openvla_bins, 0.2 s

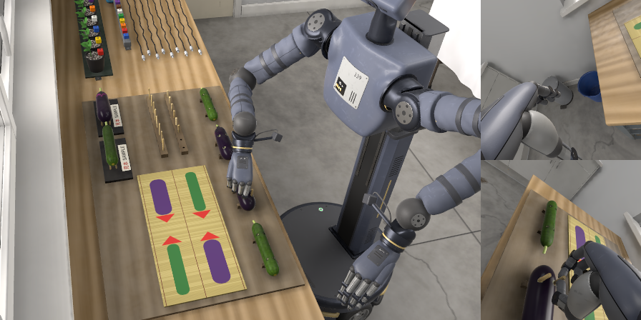R 9 107 1649, -9 76 65, -1 65 -76, 0, tips 17 37 105, 19 54 108, 6 43 64, -10 43 56, -22 42 52. L 279 296 1268, -6 72 69, 76 -41 51, 96, tips 15 12 123, 21 -106 124, 4 -106 125, -13 -107 122, -28 -104 102. Base. Camera 2042, 6 -72 -69

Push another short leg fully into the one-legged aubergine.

128 130 130 128 128 128 0 129 132 125 129 125 126 128 129 127 128 128 128 128 128 128 128 128 128 128 128 128 255 128 128 128 128 128 128 128 128 128 128 128 128 128 128 128 128 128 128
